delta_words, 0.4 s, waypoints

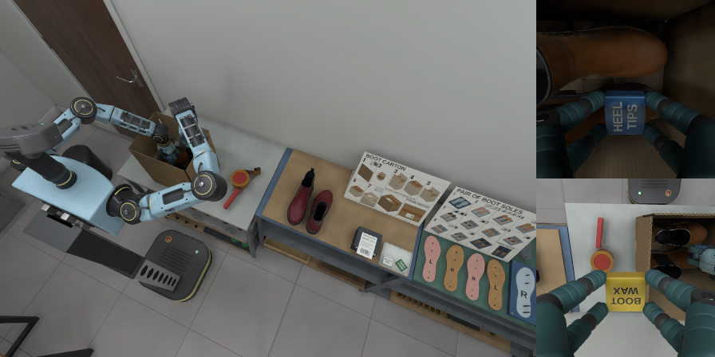R -309 989 661, 0 100 0, -93 0 38, 35, tips 18 -26 131, 19 26 131, -19 25 131, -19 -26 131. L -531 1296 789, -9 100 3, -91 -9 40, 35, tips 19 25 131, 19 -26 131, -19 -26 131, -19 25 131. Base. Camera 1482, 0 89 45, 100 0 0

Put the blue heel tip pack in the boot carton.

R right 0 close 15t500506499i500489497m500488496r500512496 L down 93 tipaway 0 close 15t500493499i500513497m500511496r500488497 B500500500
